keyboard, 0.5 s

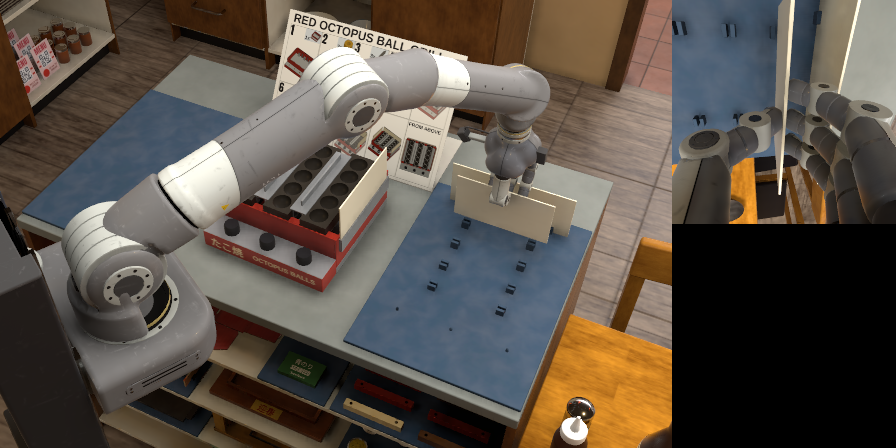R 324 1163 1211, 8 99 15, 44 -17 88, 0, tips 0 -12 175, 30 8 177, 0 8 178, -30 8 177. Base. Camera 2146, -1 72 70, 100 1 0

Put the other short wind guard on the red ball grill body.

> a10 r98 w2 q1
